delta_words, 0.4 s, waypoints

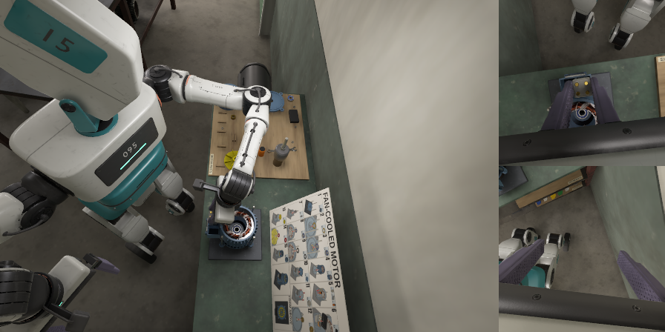R -285 662 7, 0 100 0, -52 0 -86, 128. L -40 827 253, -26 97 0, 0 0 100, 30. Base. Camera 1019, 8 88 46, 100 -9 0

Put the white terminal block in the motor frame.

R right 0 L down 6 tipaway 0 close 5
